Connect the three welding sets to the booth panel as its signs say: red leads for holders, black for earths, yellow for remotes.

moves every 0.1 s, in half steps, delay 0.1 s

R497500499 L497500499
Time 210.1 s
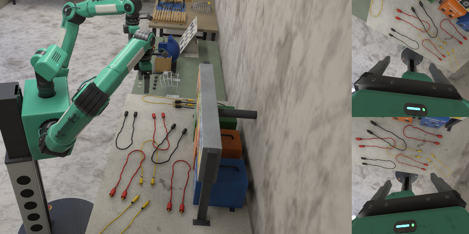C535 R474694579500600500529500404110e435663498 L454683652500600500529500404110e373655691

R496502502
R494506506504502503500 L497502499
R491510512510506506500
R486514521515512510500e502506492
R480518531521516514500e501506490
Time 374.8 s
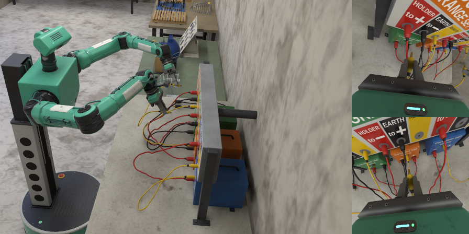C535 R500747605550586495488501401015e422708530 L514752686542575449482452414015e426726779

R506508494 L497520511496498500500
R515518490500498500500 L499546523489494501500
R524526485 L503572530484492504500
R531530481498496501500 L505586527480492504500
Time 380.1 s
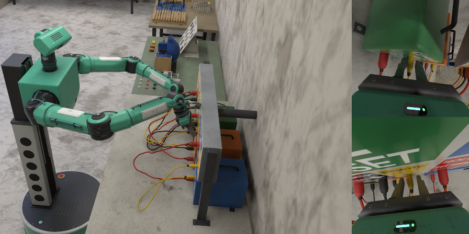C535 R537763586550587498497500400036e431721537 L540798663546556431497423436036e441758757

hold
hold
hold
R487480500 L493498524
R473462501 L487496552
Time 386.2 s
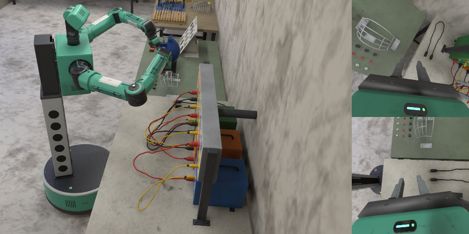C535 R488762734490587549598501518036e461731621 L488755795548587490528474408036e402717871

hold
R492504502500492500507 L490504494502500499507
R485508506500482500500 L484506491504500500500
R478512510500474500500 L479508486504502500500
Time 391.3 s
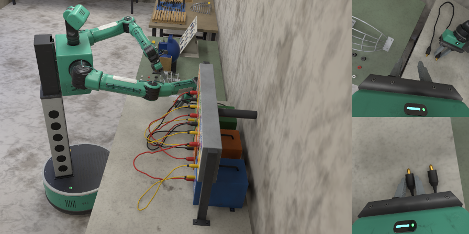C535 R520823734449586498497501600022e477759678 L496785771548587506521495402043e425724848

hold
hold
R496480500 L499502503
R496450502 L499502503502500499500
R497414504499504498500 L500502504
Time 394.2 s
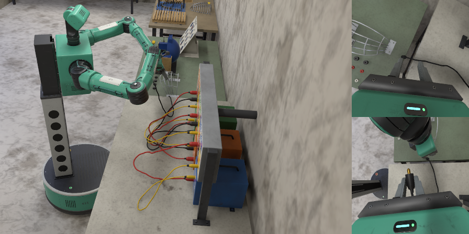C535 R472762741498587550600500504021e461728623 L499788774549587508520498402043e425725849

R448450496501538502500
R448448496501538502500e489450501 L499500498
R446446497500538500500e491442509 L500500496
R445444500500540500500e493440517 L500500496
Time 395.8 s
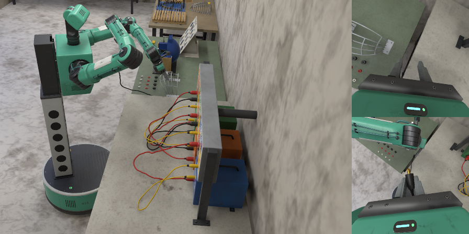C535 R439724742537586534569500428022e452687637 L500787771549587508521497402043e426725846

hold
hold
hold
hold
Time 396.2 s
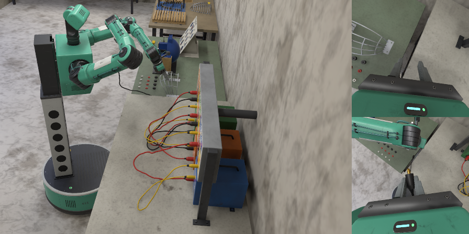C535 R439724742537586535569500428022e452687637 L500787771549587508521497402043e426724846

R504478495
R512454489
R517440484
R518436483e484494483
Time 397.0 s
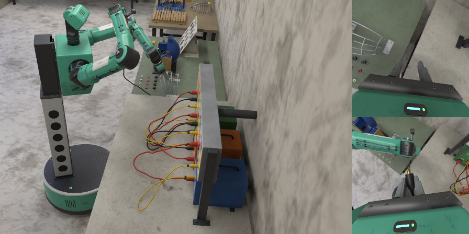C535 R445704736536587535569500428022e448685632 L500787771549587508521497402043e426725846

R522450465501502502500
R526462452
R529482439500502500500
R526502431e486534444
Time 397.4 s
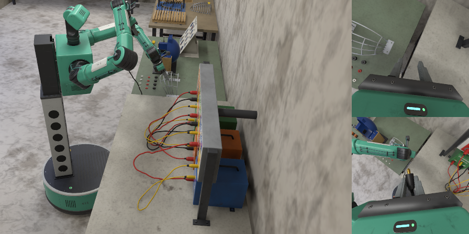C535 R450695730536587535569501427022e446687628 L500787771549587508521497402043e426725846

R525518425497502499500e482542437
R524524423498504501500
R524526423500504500500
R524526423
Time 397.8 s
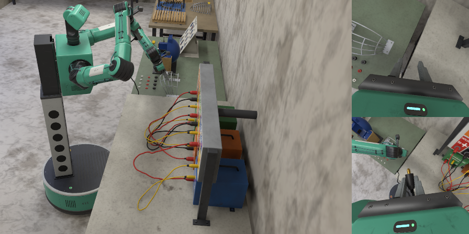C535 R457697712536587534567501426022e442699613 L500787771549587508520497402043e426725846

R523526424500502500500
R522526427498504501500
R520522437e471538459
R515516451
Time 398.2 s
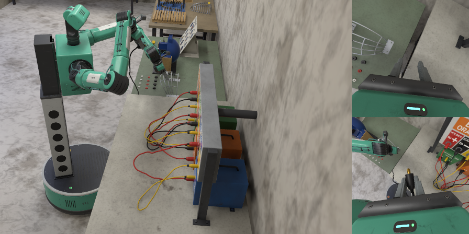C535 R463703696537587533566501425022e436710602 L500787771549587508521497402043e426725846

R506508474
hold
R498500501
hold
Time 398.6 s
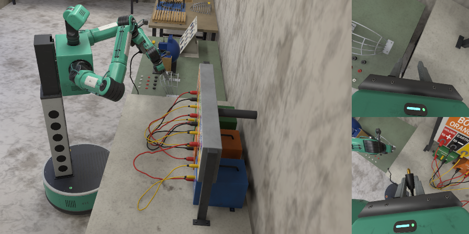C535 R464705691537587533566501424022e434712599 L500787771549587508521498402043e426725846

hold
hold
hold
hold
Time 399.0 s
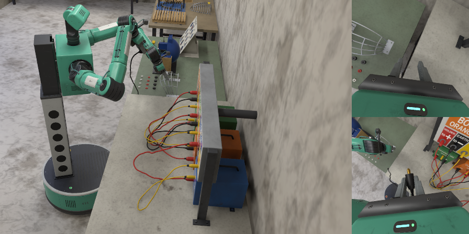C535 R465705691537587533565501424022e434712599 L500787771549587508521498402043e426725846

hold
B498497502
B494490505
B489480510
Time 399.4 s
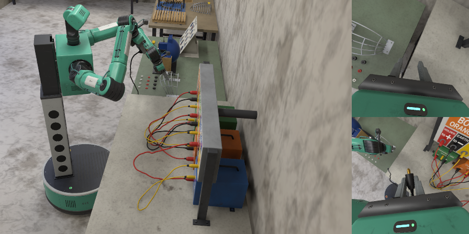C535 R465705691537587533566501425022e434712599 L500787771549587508521497402043e426725846

B483471514
B478463518
B474456521
B472450524
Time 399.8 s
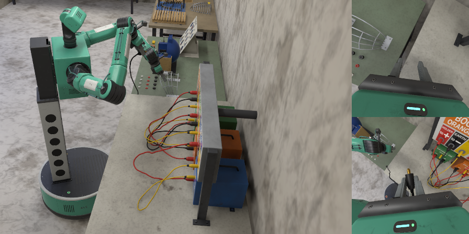C535 R463705682536587535569501428022e437712586 L494787763548587510525497403043e415725832

B469445526
B467442528
B466440529
B467441528
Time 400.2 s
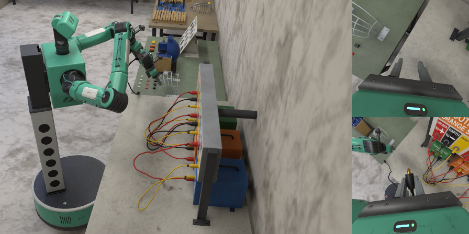C535 R461705664533587537575501433022e443712567 L486787748547587514533497406043e402725810

B467442528
B469445526
B471450524
B475457521
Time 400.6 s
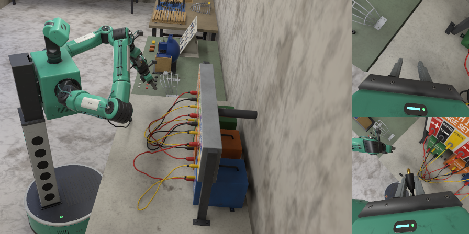C535 R460705647530587540580501440022e450712549 L478787732546587518540498408043e390725788

B479464518
R496500505 B484472513
B489481509
B495491504
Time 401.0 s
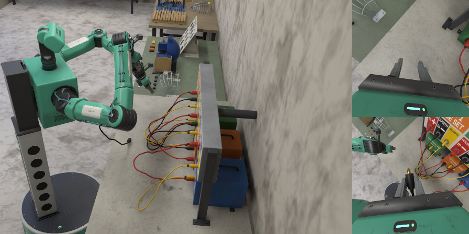C535 R461705636528587541582501443021e455712539 L475787722545587520545498410043e384725776

hold
hold
hold
hold
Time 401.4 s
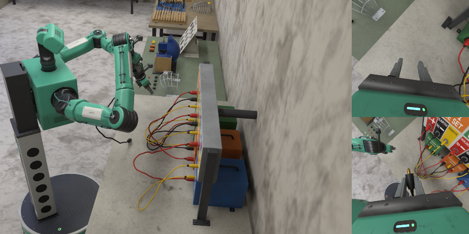C535 R461705636527587541583500444021e455712539 L475787722545587520545497411043e384725775

hold
hold
hold
hold
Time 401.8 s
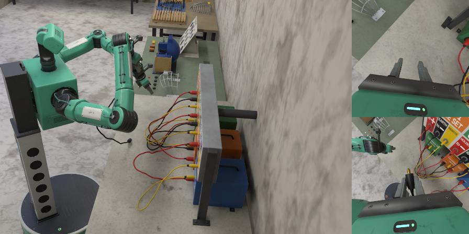C535 R461705635527587541583501444021e455712539 L475787722545587520545498411043e384725775

hold
hold
hold
R498514505500504500500 L484500513500492500500
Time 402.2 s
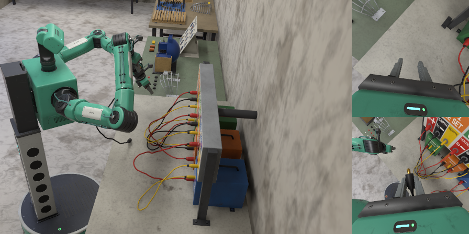C535 R461705636527587541583501444021e455712539 L475787722545587520545498411043e384725775

R501530511500510500500 L469500526500482500500
R502544517500514500500 L453498539500474500500
R504552520500518500500 L443498547502470499500
R505556522500520500500 L439498551502466499500e468488524
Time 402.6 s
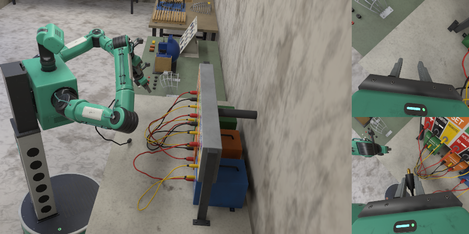C535 R462712638531587539578501438021e456714539 L468787728542587526557498418043e379724780

R505558522500520500500 L437500552500464500500e464488526
R505560522500520500500 L435498553501464502500e464492526
R505560522500520500500 L435500553501464502500e467494523
R505560522500520500500 L437500552501464502500e463494524
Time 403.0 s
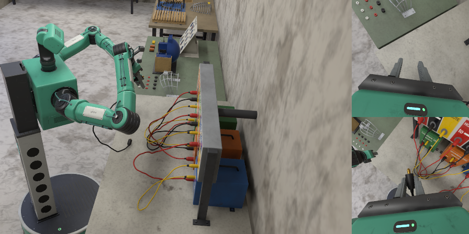C535 R464724643536587534568501426021e458715541 L455786739533587537576498435043e372722785

R505560522500520500500 L435500553500464500500e462496523
R505560522499520498500 L434498551500464500500
R505558522499520498500 L434498551501464502500
R505560522500520500500e516498525 L435498553501464502500
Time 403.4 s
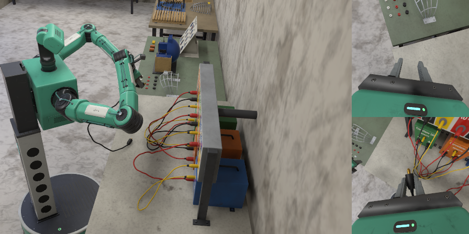C535 R465735647541587529558500418022e460716544 L443786749524587543589498454043e365721790

R505560522500520500500 L434500551501464502500
R504558520500520500500 L434500551501464502500e457500521
R504558520500520500500 L435500549501464502500e456496519
R503556519500520500500 L439498547501466502500
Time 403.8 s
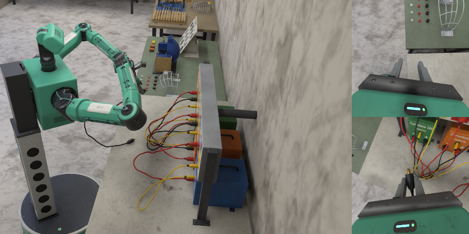C535 R467748652545587522545500411022e464716551 L430786761511587548598499480043e355722795

R503552519500518500500 L443498542501468502500
R503544514500514500500 L453500535500474500500
R503532510500510500500 L466500525500482500500
R500516504 L480500513
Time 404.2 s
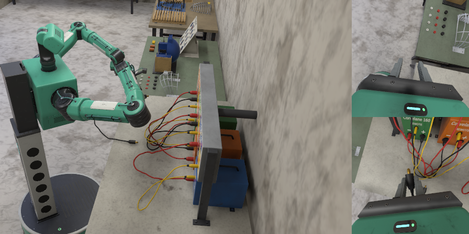C535 R468760656547587516532500405022e469717559 L418786770498587549600500504043e345723799

R498506501 L493500504502496499500
hold
hold
hold
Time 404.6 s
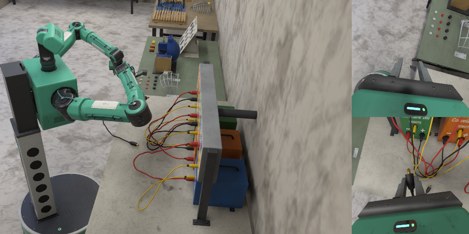C535 R468761656548587515530500405022e469717559 L416785772497587550600499507043e344723799

hold
hold
hold
hold
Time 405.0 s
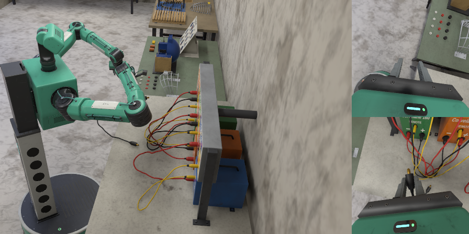C535 R468761656548587515531500405022e469717559 L416785772497587550600500507043e344723799

hold
hold
hold
hold
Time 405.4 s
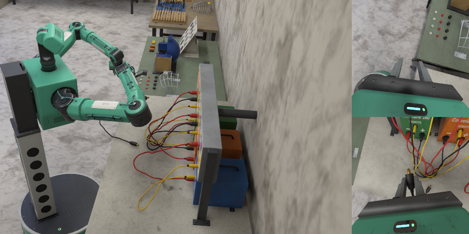C535 R468761656548587515531500405022e469717559 L416785772497587550600500507043e344723799

hold
hold
hold
B499496493
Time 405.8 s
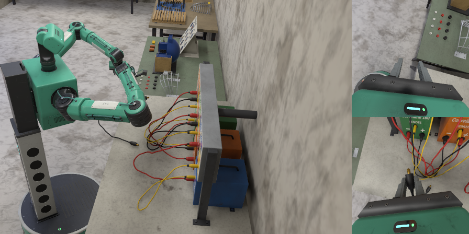C535 R468761656548587515531500405022e469717559 L416785772497587550600500507043e344723799

B497489479
B494480463
L501498490501500502500 B491472449
B489466439
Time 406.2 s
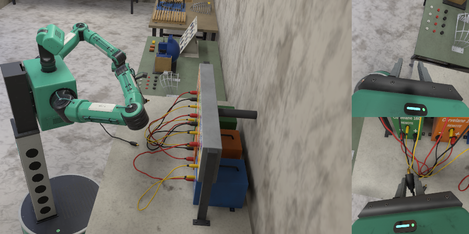C535 R470761641549587511523499403022e462717539 L427786760501587550600500499043e362723789

B488463432
B487462428
B487462428
B488464433
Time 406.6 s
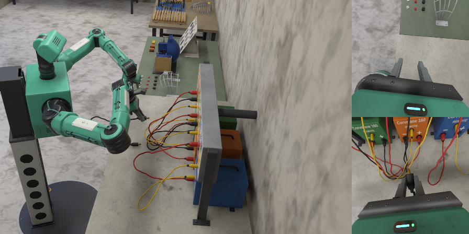C535 R471761596550587501503500400022e441717498 L452785721510587549598500479043e395723764

B490469442
B493475454
L497502506 B495483467
B497491483
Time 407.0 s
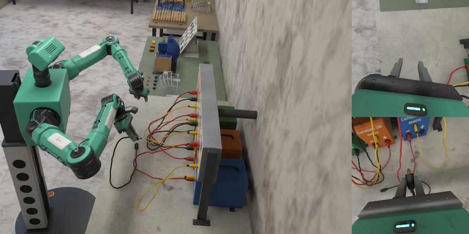C535 R465761564550587494489500401022e425717476 L465785691517586547594500465043e411723746

hold
R497498506
hold
hold
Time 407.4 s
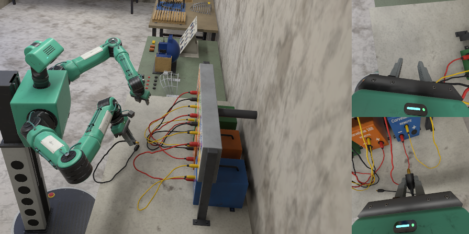C535 R463761559549587492486500401022e421717472 L467785686519587546593500462043e415723741

hold
hold
hold
L496502497500500500460
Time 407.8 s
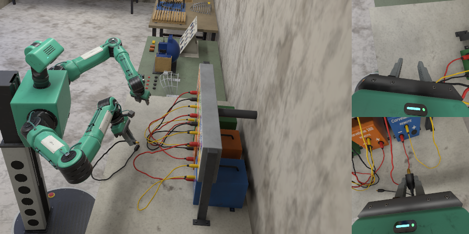C535 R463761559549587493486500401022e421717471 L467785685519587546593500462043e415723741

L489504479500500500460
L479508457500500500468
L471510434501502502500e537492459
L464514417499502503500e544470442
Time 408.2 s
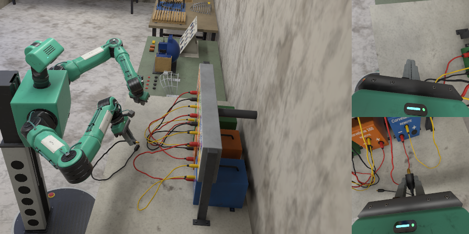C535 R463761559549587493486500401022e421717471 L464786679518587546593500462000e419722736

L460516408e549472430
L460516408e551490427
L461518407499502503500e550488421
L465518405e546474409
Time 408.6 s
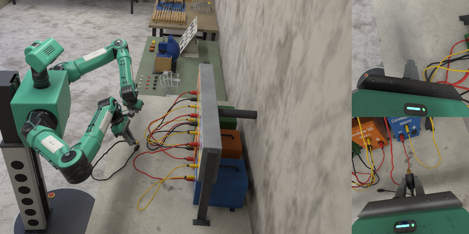C535 R463761559549587493486500401022e421717471 L456789660518587546592502461000e430718721

L471520404e545486403
L482524403e544508406
L502530406498498501500e541520407
L518536411498498501540
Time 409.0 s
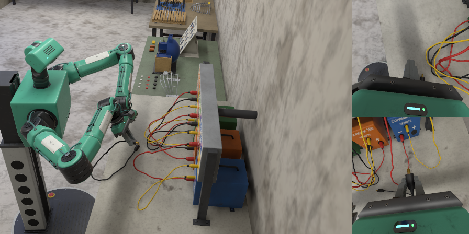C535 R463761559549587493486500401022e421717471 L451794640517587546592503461000e439717700

L533538423499496498540
L542536434499494494539
L540528451
L532522467498498496500
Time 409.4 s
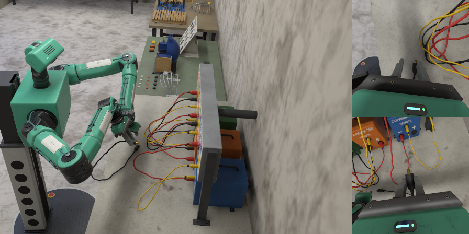C535 R463761559549587493486500401022e421717472 L458801623517587547593501464043e444724684

L519512485498498496500
hold
L498500501
hold
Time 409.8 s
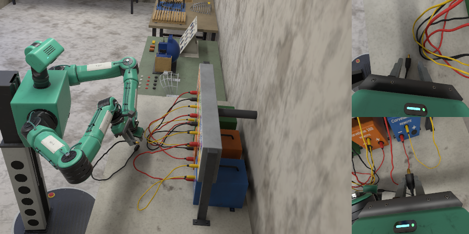C535 R463761559549587493486500401022e421717471 L462804620517587546594500465043e445725682

L498504501
L497522504500498500500
L498544505500494500500
L499562507500492500500e506534490
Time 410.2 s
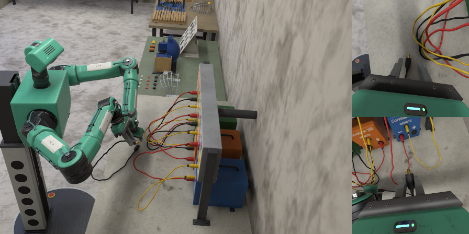C535 R463761559549587493486500401022e421717471 L462805620517587546594500466043e445726682

L499570507500494500500
L498560505
L497548504499498498500
L496532502
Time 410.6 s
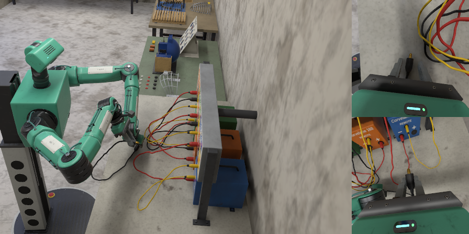C535 R463761559549587493486500401022e421717471 L462819621515587547595500470043e446735680

L498522501
hold
L498508501500500500460
L498508501498500501460
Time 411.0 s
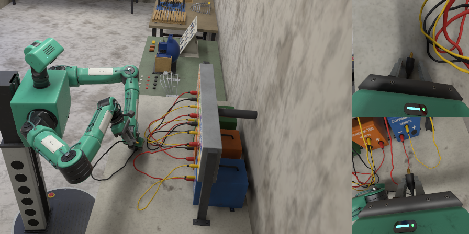C535 R463761559549587493486500401022e421717471 L462822622515587547596500471043e446737680

L502508499497500499466
hold
hold
hold
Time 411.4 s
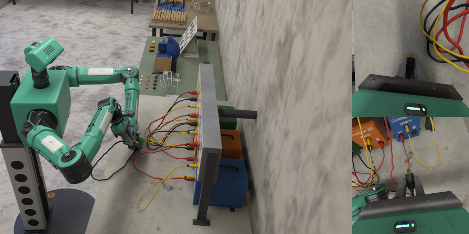C535 R463761559549587493486500401022e421717471 L462822621515587548596500471022e446737680

R511496503502498499500 L499484503
R525492505506496499500 L498458501
R536488508510494497500 L486428494498502501500e495452507
R540486510512492496500 L472414486500504504500e494444501
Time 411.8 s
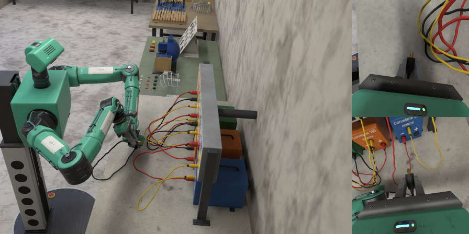C535 R468759560550587497488504401022e421719471 L461814621515587546595500470022e446732682

R543488513512490496500 L462408480501508506500e493444495
R543490516514490497500 L458410477500510509500e489430488
R544492519514490497500 L461408478500512509500e483416484
R545492521516490496500 L471402479499514507500e475404484
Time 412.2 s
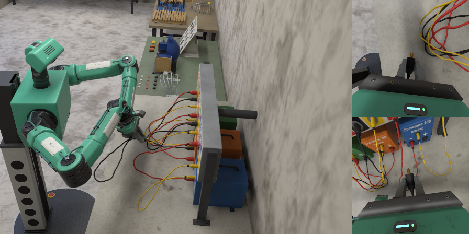C535 R478757563551585509495514401021e421721470 L453794616514588545593505463022e443717680

R548494526517488498500 L491400484500518504500e469406489
R550496530519488497500 L510400490499522503500e470422500
R552498533519488497500 L528402496501524502500
R552498533520488498500 L539406501500526500500
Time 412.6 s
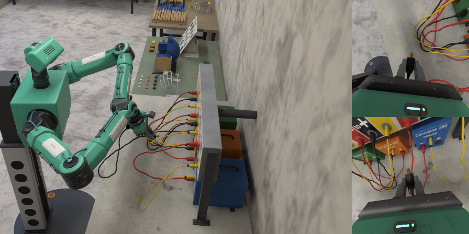C535 R489756568551582525504526404021e423724471 L455773614518588543586507449022e437700679

R549498532520488498500 L546414505499526498500
R546498530519488497500 L547422507501524497500
R534498525515490499500 L537438505501520497500
R524498519511494499500 L530452504499514498500
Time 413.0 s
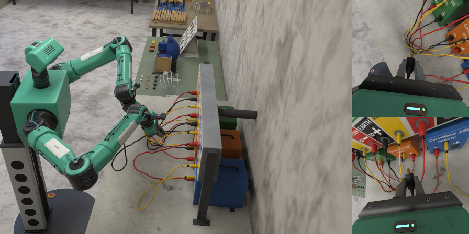C535 R499756575549578540512539409021e426727473 L464756614527588539576506435022e434694683

R511498512506498499500 L515474503499508498500
hold
R497500499
hold
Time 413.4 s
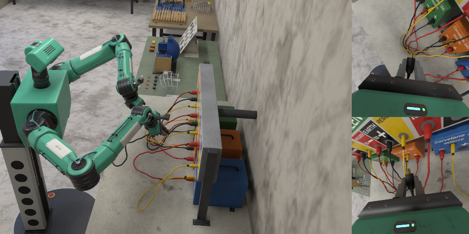C535 R501756576549576542513541410021e427728474 L467753615529588538573505432022e433693684

hold
hold
B501499496
B504497485
B508493469
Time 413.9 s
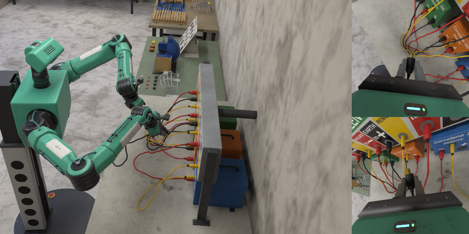C535 R501756575549576542513541410021e426728473 L467753614529588538573505432022e433693684

B512488453
B514485441
B516483433
B516483433
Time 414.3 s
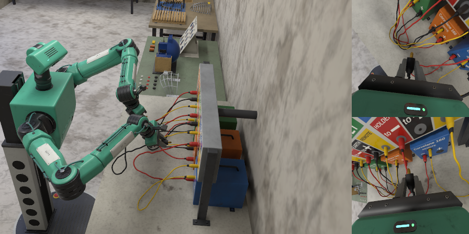C535 R500756551554576535501541409021e414728459 L472753593533588534564505423022e447693667

R497498504500498500500 B515484437
R497500504 B513487445
B510491459
B505495476
